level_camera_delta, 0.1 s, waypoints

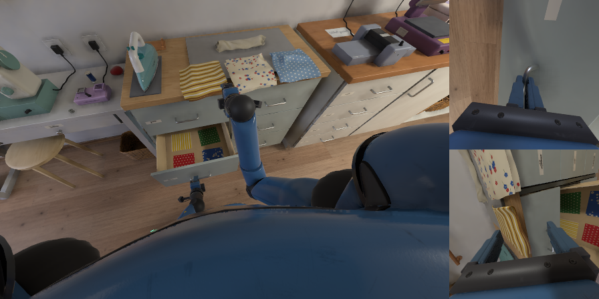R 5 444 481, -19 57 80, 13 82 -56, 90. L -169 878 274, -18 61 78, -15 -80 59, 10. Base. Camera 1334, 0 88 48, 100 0 0

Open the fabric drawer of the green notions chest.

R500500500499500500500 L500500490499501501490 B500500500
